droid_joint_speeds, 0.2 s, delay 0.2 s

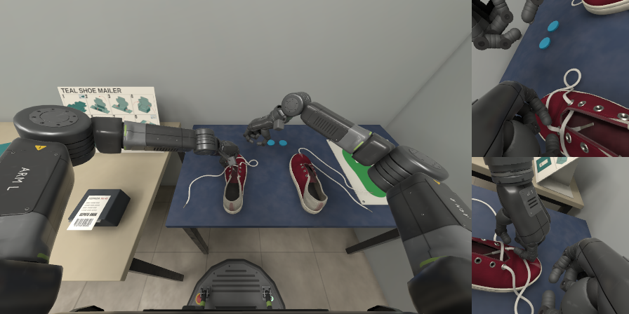R joints 75 31 -69 78 89 -64 -20, 560 -79 151, -8 4 -100, 47 88 0, 3, tips 17 34 107, 18 60 108, 6 43 74, -10 40 67, -21 39 60. L joints 95 25 -116 93 59 -35 47, 531 26 67, 3 4 -100, -75 66 0, 4, tips 17 -33 106, 18 -61 108, 6 -43 72, -10 -39 63, -22 -40 56. Torso joints 275. Base. Head 0 46. Camera 101 0 602, 65 0 -76, 0 -100 0

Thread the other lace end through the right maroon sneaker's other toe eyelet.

[0.00, 0.00, 0.00, 0.00, 0.00, 0.00, 0.00, 0.97, 0.000, 0.000, 0.000, 0.000, 0.000, 0.000, 0.000, 0.000, 0.000, 0.000, 0.000, 0.000, 0.000, 0.000, 0.000, 0.11, 0.04, -0.02, 0.00, 0.24, 0.06, -0.25, 0.94, 0.000, 0.000, 0.000, 0.000, 0.000, 0.000, 0.000, 0.000, 0.000, 0.000, -0.005, 0.001, 0.000, 0.000, 0.000, 0.000, 0.000, 0.000, 0.00, 0.00, 0.00]
